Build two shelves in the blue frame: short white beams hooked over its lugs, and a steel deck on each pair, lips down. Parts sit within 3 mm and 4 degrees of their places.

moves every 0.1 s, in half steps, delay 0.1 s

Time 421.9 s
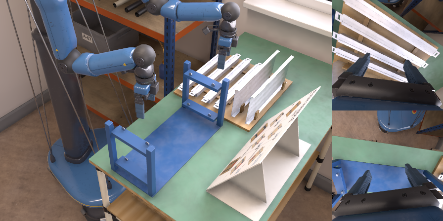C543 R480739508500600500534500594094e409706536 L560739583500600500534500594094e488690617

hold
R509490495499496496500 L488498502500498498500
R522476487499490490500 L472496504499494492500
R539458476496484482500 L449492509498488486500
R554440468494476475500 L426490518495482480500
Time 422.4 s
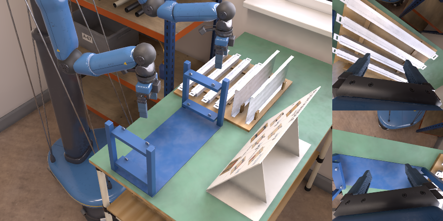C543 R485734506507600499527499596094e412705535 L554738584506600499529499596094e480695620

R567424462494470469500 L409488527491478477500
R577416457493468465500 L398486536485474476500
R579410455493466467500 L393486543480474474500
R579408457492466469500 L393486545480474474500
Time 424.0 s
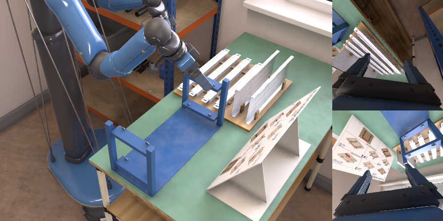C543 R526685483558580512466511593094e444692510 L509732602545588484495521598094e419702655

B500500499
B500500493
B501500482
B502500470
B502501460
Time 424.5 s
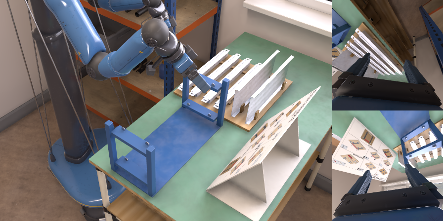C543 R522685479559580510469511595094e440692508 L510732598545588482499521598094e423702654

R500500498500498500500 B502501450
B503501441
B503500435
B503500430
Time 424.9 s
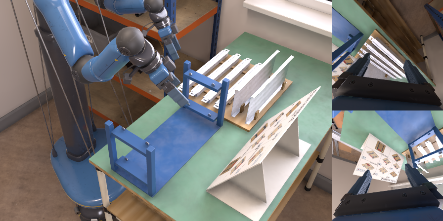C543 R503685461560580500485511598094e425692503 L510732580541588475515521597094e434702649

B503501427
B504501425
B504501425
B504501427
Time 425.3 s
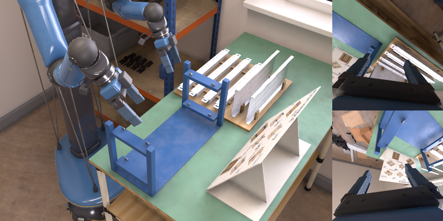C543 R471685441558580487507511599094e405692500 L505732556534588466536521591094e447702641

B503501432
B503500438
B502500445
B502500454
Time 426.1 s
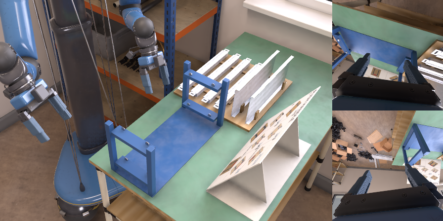C543 R424685428552580470536511593094e381692503 L491732527523588458562521576094e459702627

hold
hold
hold
hold
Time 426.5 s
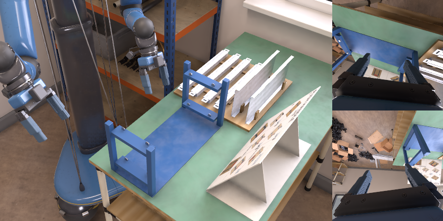C543 R424685428551580470537511592094e381692503 L491732527522588457562521576094e460702627

hold
R500488500e500490500 L500490500e500490500
R500474502e500474500 L500474502e500474500
R500466502e500466502 L500464502e500464500
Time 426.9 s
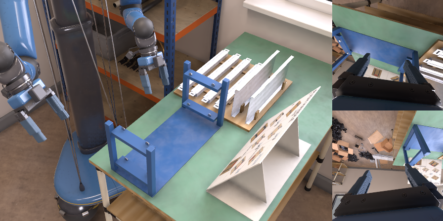C543 R423684428551580470537511592094e381691503 L490731527522588457562521576094e460701627

R500470502e500468502 L500470500e500468500
R500482500e500482500 L500484500e500482500
hold
hold
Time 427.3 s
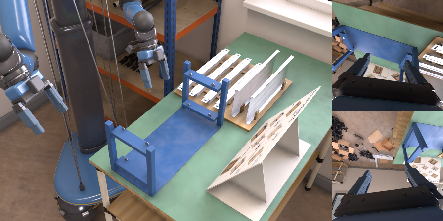C543 R423678428551580470537511592094e381685503 L491725527522588457562521576094e460694627

hold
hold
L513504518503490504460
L526510541507476507460
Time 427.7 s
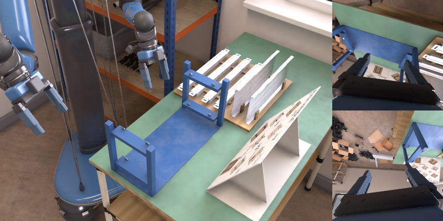C543 R423678428551580470537511592094e381685503 L491725528522588458561521576094e459694628

L541518565512464511460
L556524583516452516500
L568526598519442518500
L575528603523438519473
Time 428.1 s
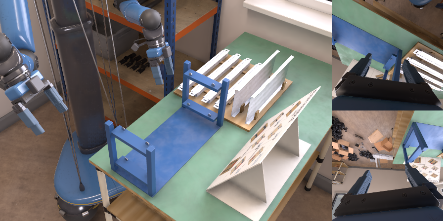C543 R423678428551580470537511592094e381685503 L501729543523594474532518593071e451694627

L580528598523436519500
L585524591521434519500
L589522587519434518500
L590522584514432516500
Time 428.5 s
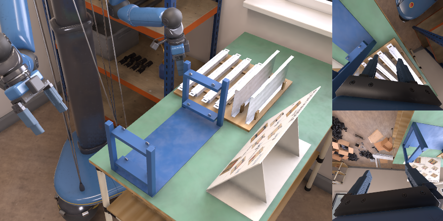C543 R423678428552580470537511592094e381685503 L519735564515599498482504598052e451697612

L583522591506432515500
L574522597498434512500
L561526592493442507500
L549528580492452503500
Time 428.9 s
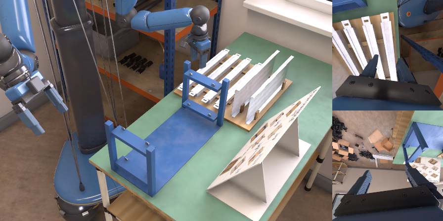C543 R424678428551580470537511592094e381685503 L536741584502600504437498578052e460699602

L534530556494468503500
L519530532496482501500
L510518513500492498500
hold
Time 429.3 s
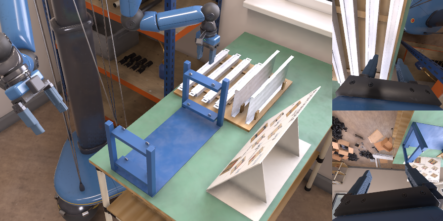C543 R423678428551580470537511592094e381685503 L542747595500600499422500562052e463699601

hold
L500500500500500500500
L500504500
L500520500
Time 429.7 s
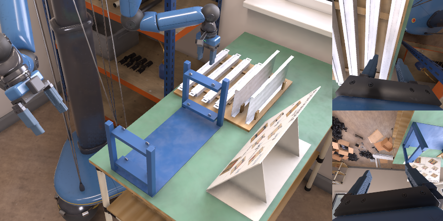C543 R423678428551580470537511592094e381685503 L542747595500600500422500562052e463699601

L500538500
L500544500
L500542500
L500538500
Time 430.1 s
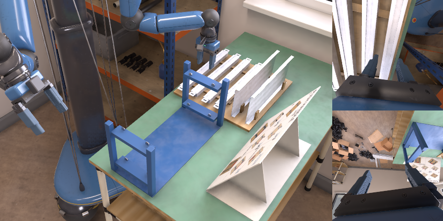C543 R423678428551580470537511592094e381685503 L542754595500600500422500562052e463699601

L500532500
L500518500
hold
hold
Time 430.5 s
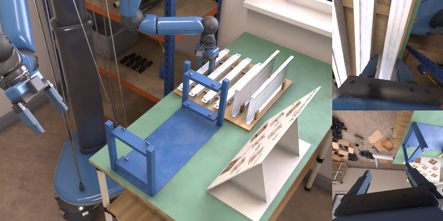C543 R423678428551580470537511592094e381685503 L542761595500600500422500562052e463699601

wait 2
L500500500500500500460
L500500500500500500460
L500500500500500500460
L500498500500500500460
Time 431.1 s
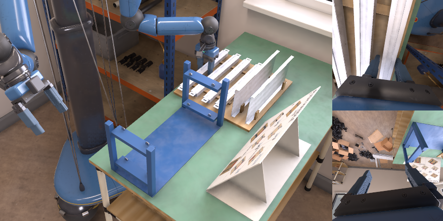C543 R423678428551580470537511592094e381685503 L542761595500600500422500562032e463699601

L500498500500500500468
hold
L500488500
L500470500
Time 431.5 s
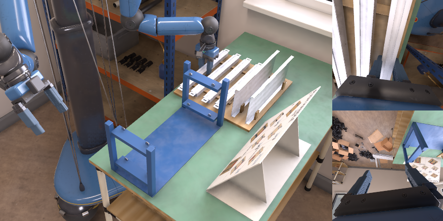C543 R423678428551580470537511592094e381685503 L543760595500600500422500562032e463699601

L504450497496500501500
L511432490492502499500
L516428488490502497500
L518440485487502496500
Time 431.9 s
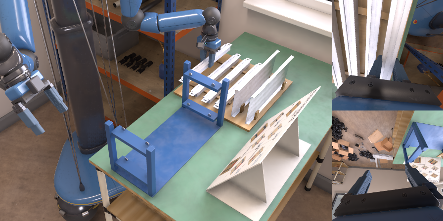C543 R423678428551580470537511592094e381685503 L545747593501600495422504563032e465699601

L514460488490502497500
L507482495
hold
hold
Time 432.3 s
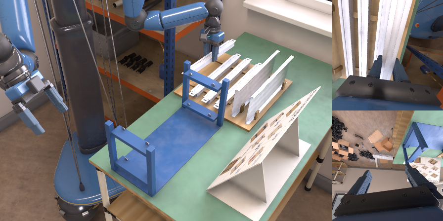C543 R424678428551580470537511592094e381685503 L547742592502599490423508563032e467699601

R498500500
L500494498498500498500
L509476491492500497500
L521454479485500496500
L535430465477502493500
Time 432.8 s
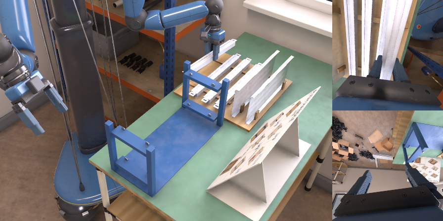C543 R423678428551580470537511592094e381685503 L549737589504599484423513563032e469699601

L544416453470502490500
L542412438470502488500
L532416423474502487500
L509430408484504490500
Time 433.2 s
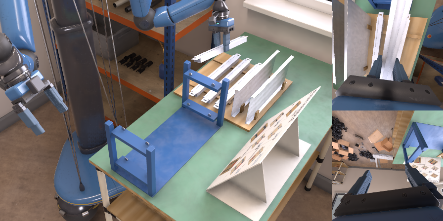C543 R424678428551580470537511592094e381685503 L557721578511593465426531560032e476698600

L486448397497506490500
L469462391507508491500
L457470391511510490500
L450476390509514491500
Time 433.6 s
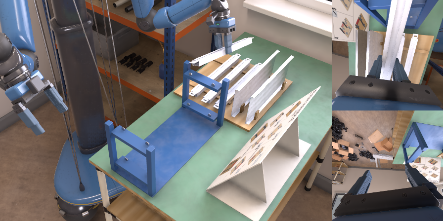C543 R423678428551580470537511592094e381685503 L554711555516592465431536563032e479698597

L447480392509514491500
L441482393509516491500
L437484396509518491500
L435488398509518491500
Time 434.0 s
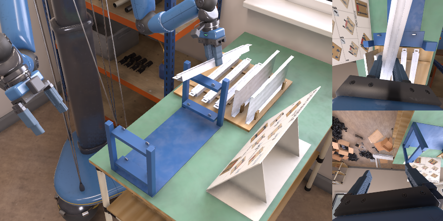C543 R423678428551580470537511592094e381685503 L541707531519594470442535573032e479697591

L433492398511520488500
L431498398512520488500
L430502401514520488500
L432512404517522490500
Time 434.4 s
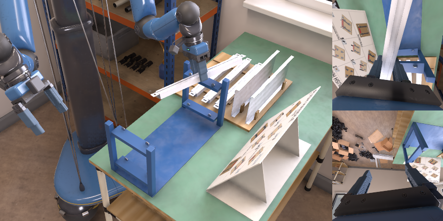C543 R423678428551580470537511592094e381685503 L527706508524594477456532584032e479695580

L434526406522520495500
L446546419525512503500
L458566433524502511500
L466586442517486522500
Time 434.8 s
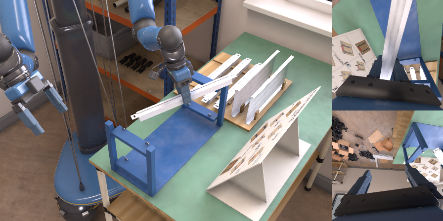C543 R423678428551580470537511592094e381685503 L513716487522597493466514593032e478689562

L470596448510468531500
L481592462502452530500
L491586479497444523500
L509582495496448513500
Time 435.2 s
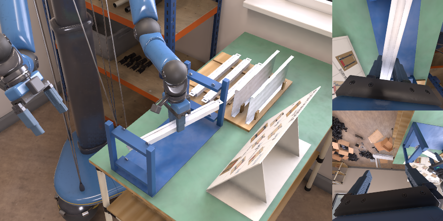C543 R423678428551580470537511592094e381685503 L508737477502600500436501577032e481684553

L523576509497460505500
L524560513498476502500
L518540510500490500500
L511520505500496500500
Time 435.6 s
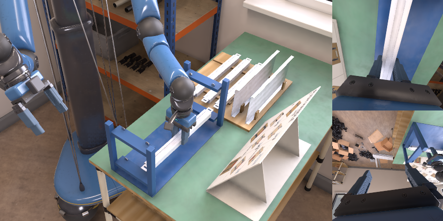C543 R423678428551580470537511592094e381685503 L511750478500600500423500563032e483684553

L504508501500498500500
hold
hold
hold
hold
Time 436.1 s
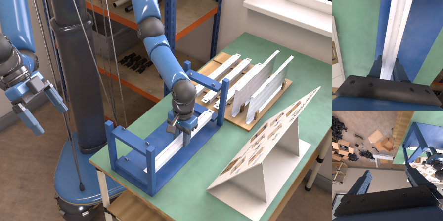C543 R423678428551580470537511592094e381685503 L512752479500600500422500562032e484683553

hold
L500496502
hold
L500498502
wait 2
L500502500
L498508500
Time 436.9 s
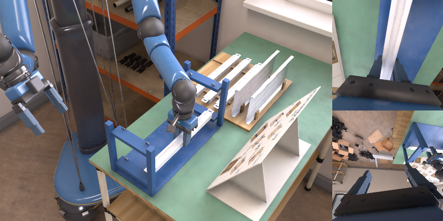C543 R423678428551580470537511592094e381685503 L512752479500600500422500562032e484683553

L498512500
L500516500
L500516500
L498516502
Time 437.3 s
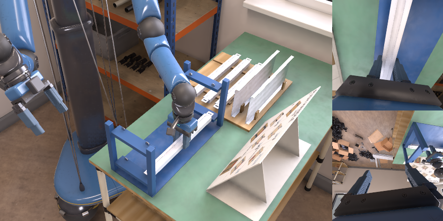C543 R423678428551580470537511592094e381685503 L512756479500600500422500562032e484683553

L498510502
hold
hold
L500500502500500500520
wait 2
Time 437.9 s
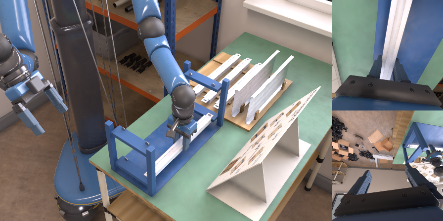C543 R423678428551580470537511592094e381685503 L512758479500600500422500562032e484683552

hold
hold
hold
L500488500
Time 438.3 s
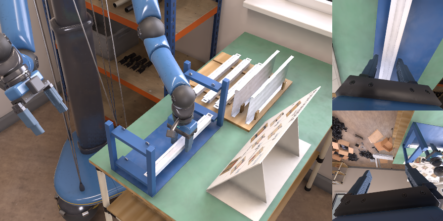C543 R423678428551580470537511592094e381685503 L512758479500600500422500562052e484683552

L498468500
L495454511
L490448532
L483454563500500498500
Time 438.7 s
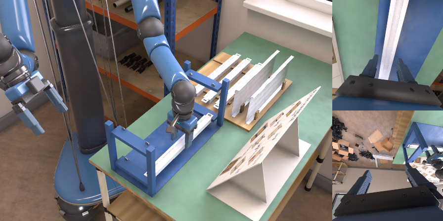C543 R423678428551580470537511592094e381685503 L512752480500600500422500562052e484684554

L474462590499500496500
L469472609499500496500
L468478618499502496500
L470482619499502496500
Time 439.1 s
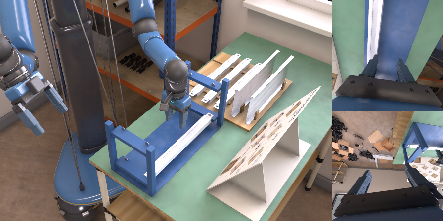C543 R423678428551580470537511592094e381685503 L506742501503600498422503562052e474696579

L472486619499500494500
L474488621499502494500
L481488622499502494500
L493488620499502496500
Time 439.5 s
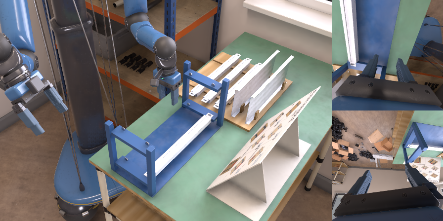C543 R423678428551580470537511592094e381685503 L500739527507600496423508564052e464699605

L508488616500502498500
L534490610
L558490601503502504500
L579492588503502508500
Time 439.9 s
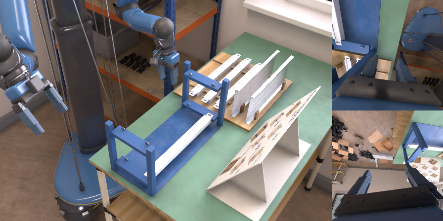C543 R423678428552580470537511592094e381685503 L504736552508600495424509564052e452696617

L593496576505502509500
L602500569505500507500
L606506566503498506500
L608514564503498504500
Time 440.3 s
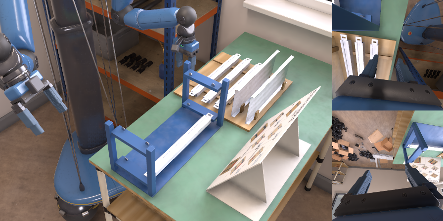C543 R423678428552580470537511592094e381685503 L521735567502600497424503565052e454698608

L608522564504498501500
L601528559504498499500
L588534548504496499500
L565536535
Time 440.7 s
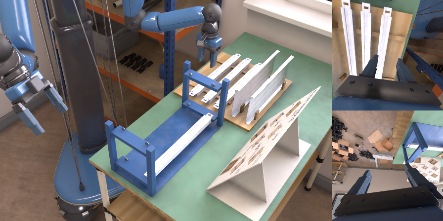C543 R423678428551580470537511592094e381685503 L546741582499600498423501564052e472699599

L541534522
L522526511502500498500
L509512505
hold
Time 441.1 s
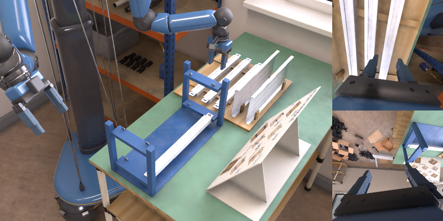C543 R423678428551580470537511592094e381685503 L554747586500600500422500563052e476698599

hold
hold
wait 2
L500500498
hold
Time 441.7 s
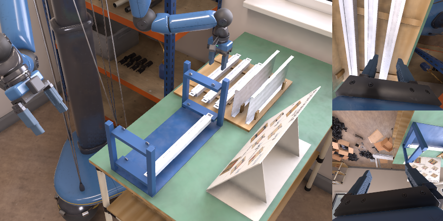C543 R423678428551580470537511592094e381685503 L554747586500600500422500563052e476698599

hold
hold
L500520500
L500540500
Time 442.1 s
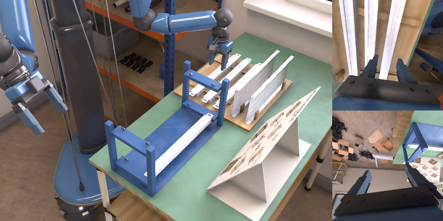C543 R423678428551580470537511592094e381685503 L554749586500600500422500563052e476698599

L500544500
L500542500
L500538500
L500532500
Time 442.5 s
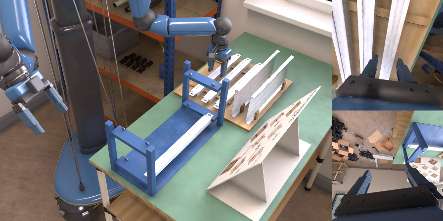C543 R423678428551580470537511592094e381685503 L554759586500600500422500563052e476698599

L500518500
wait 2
L500500500500500500460
L500500500500500500460
L500500500500500500460
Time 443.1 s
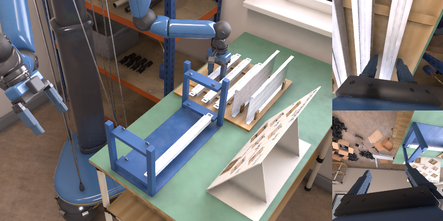C543 R423678428551580470537511592094e381685503 L554761586500600500422500563052e476698599

hold
hold
hold
L500498500500500500461
hold
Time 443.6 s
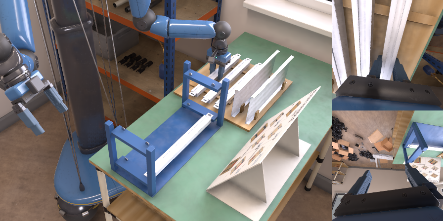C543 R423678428551580470537511592094e381685503 L554761586500600500422500563032e476698599

L500496500
L500480500
L500460500
L502442500496498499500
L504430497494496497500
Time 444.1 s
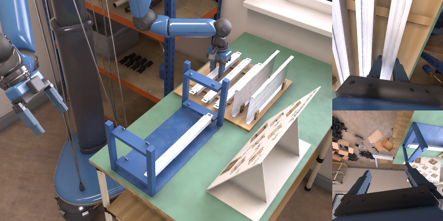C543 R423678428551580470537511592094e381685503 L554756585500600499422501563032e475698599

L505434495494496497500
L505448493492496497500
L503470495
L502490500
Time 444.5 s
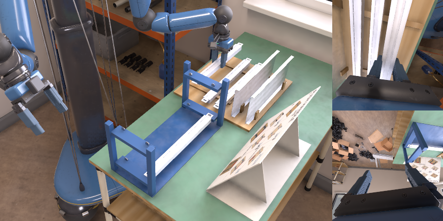C543 R423678428551580470537511592094e381685503 L555744584503600494421506561032e476698599

hold
hold
L503472495494496497500
L508442487487492494500
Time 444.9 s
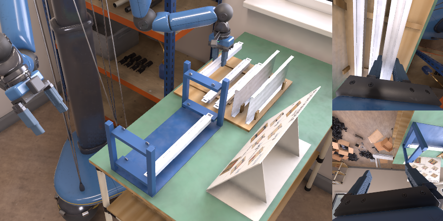C543 R423678428551580470537511592094e381685503 L556743584503600494420506560032e476698599

L509416477481488493500
L503402463476484489500
L488406443480484485500
L469418424485484482500
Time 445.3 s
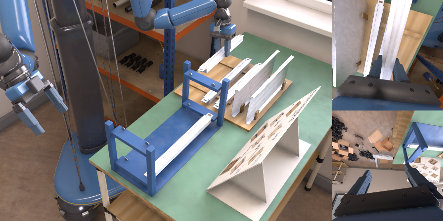C543 R424678428551580470537511592094e381685503 L557723577512597479416522549032e476698599

L453432410491484481500
L442444401495484480500
L435452398497484480500
L432458400498484482500
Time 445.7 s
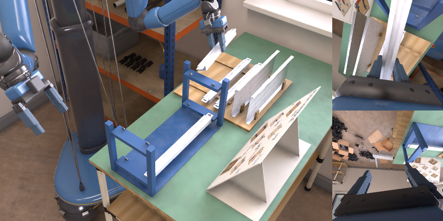C543 R423678428551580470537511592094e381685503 L546709557530593477414537537032e468699599

L428466405498484482500
L425470410498484482500
L419476414498484482500
L414484417500486484500
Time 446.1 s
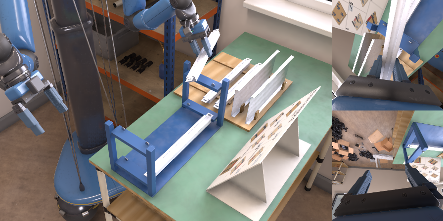C543 R423678428551580470537511592094e381685503 L530702536545587481416549524032e467699599

L406496420500486484500
L402506421498486486500
L410526422499488494500
L423550426502492502500
